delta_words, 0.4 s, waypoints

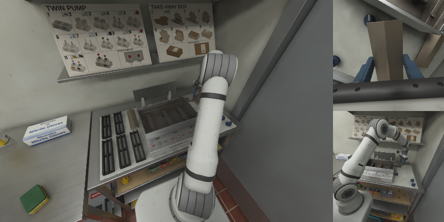R 230 501 678, -5 100 -4, -80 -2 59, 58. Base. Camera 1542, 0 68 73, 100 0 0

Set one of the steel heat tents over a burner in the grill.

R left 46 up 28 near 53 tipaway 2 ccw 27 close 10 B500500500
